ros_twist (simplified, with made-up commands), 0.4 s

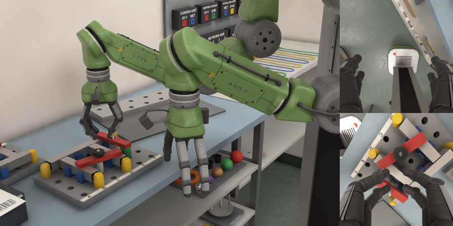R 504 -215 121, 0 -1 -100, 98 -21 0, 24, tips 18 -20 147, 18 20 147, -18 20 147, -18 -20 147. L 372 110 154, 0 0 -100, 0 -100 0, 126, tips 18 74 147, 18 -74 147, -18 -74 147, -18 74 147. Base. Camera 603 868 606, -24 -90 -38, -96 26 -2

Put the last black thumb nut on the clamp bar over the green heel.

right_twist: {linear: {x: -0.099, y: -0.215, z: 0.002}, angular: {x: -0.08, y: -0.03, z: 1.36}}
right_gripper: {position: 0.024}
right_thumb: {thumb_x: 0.000, thumb_y: 0.000, thumb_z: 0.000}
right_index: {index_x: 0.000, index_y: 0.000, index_z: 0.000}
right_middle: {middle_x: 0.000, middle_y: 0.000, middle_z: 0.000}
right_ring: {ring_x: 0.000, ring_y: 0.000, ring_z: 0.000}
left_twist: {linear: {x: 0.000, y: -0.001, z: 0.000}, angular: {x: 0.00, y: 0.00, z: 0.00}}
left_gripper: {position: 0.126}
left_thumb: {thumb_x: 0.000, thumb_y: 0.000, thumb_z: 0.000}
left_index: {index_x: 0.000, index_y: 0.000, index_z: 0.000}
left_middle: {middle_x: 0.000, middle_y: 0.000, middle_z: 0.000}
left_ring: {ring_x: 0.000, ring_y: 0.000, ring_z: 0.000}
cmd_vel: {linear: {x: 0.000, y: 0.000}, angular: {z: 0.000}}
